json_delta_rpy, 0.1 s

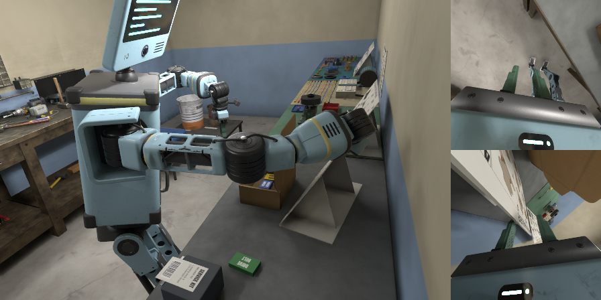R 664 -224 1124, 25 74 -62, -59 63 50, 45. L 364 277 1028, 0 1 -100, 0 -100 -1, 30. Base. Camera 168 -1016 1548, 14 90 -42, 98 -19 -9

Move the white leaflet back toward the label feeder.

{"right": {"position": {"x": 0.2, "y": 0.0, "z": -6.3}}}
